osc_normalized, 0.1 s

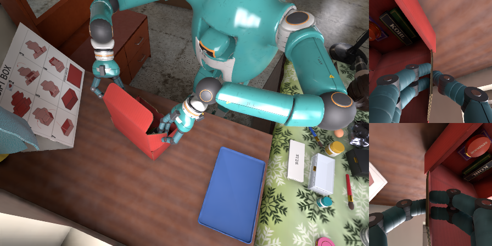R 564 -168 155, 42 34 -84, -62 78 1, 0, tips 0 -9 129, 12 5 130, -12 5 130. L 554 90 169, 46 -30 -84, 52 85 -1, 0, tips 0 8 145, 12 -6 146, -12 -6 146. Base. Camera 782 309 796, -43 -27 -86, -62 78 6

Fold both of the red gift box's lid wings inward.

[-0.021, 0.025, -0.001, -0.010, -0.030, -0.170, 1.00, 0.000, 0.000, 0.000, 0.000, 0.000, 0.000, 0.000, 0.000, 0.000, -0.019, -0.024, -0.004, 0.003, -0.022, 0.141, 1.00, 0.000, 0.000, 0.000, 0.000, 0.000, 0.000, 0.000, 0.000, 0.000, 0.000, 0.000, 0.000]
